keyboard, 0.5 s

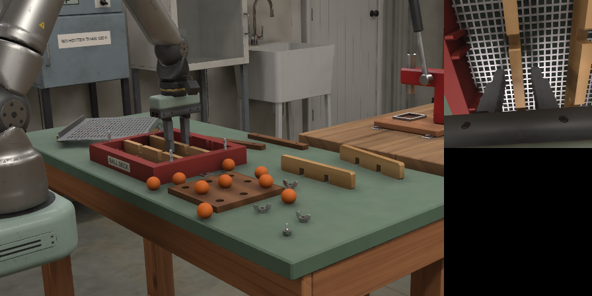R -118 335 1410, 0 100 0, -80 0 -61, 30. Base. Camera 369, -1 24 97, 100 5 0

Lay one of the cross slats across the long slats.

> d58 r62 s36
